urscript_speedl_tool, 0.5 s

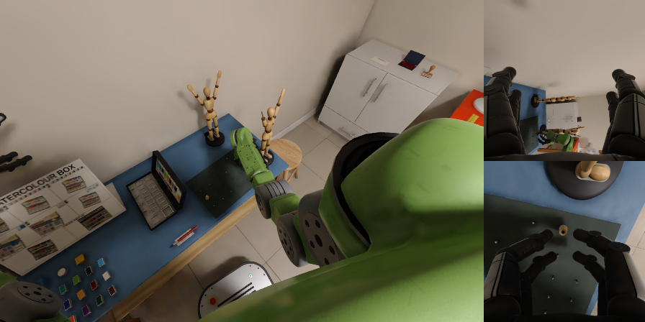R 24 841 545, 10 98 14, 83 0 -56, 27, tips 18 -23 146, 18 20 147, -18 20 147, -18 -20 147. L -616 392 335, 10 19 98, 32 -94 15, 126, tips 19 74 147, 18 -74 146, -18 -74 147, -18 74 147. Base. Head -30 56. Camera 1639, 0 83 56, 100 0 0

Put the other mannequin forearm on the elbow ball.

speedl(in_tool([-0.001, -0.001, 0.012, 0.00, 0.00, 0.00]), a=5) # right
rq_move(206) # right
set_thumb([0.000, 0.011, -0.001]) # right
set_index([0.000, -0.001, 0.000]) # right
set_middle([0.000, -0.001, 0.000]) # right
set_ring([0.000, 0.002, 0.000]) # right
speedl(in_tool([0.000, 0.000, 0.000, 0.00, 0.00, 0.00]), a=5) # left
rq_move(0) # left
set_thumb([0.000, 0.000, 0.000]) # left
set_index([0.000, 0.000, 0.000]) # left
set_middle([0.000, 0.000, 0.000]) # left
set_ring([0.000, 0.000, 0.000]) # left
set_base([0.000, 0.000, 0.000])
set_head([0.00, 0.00])
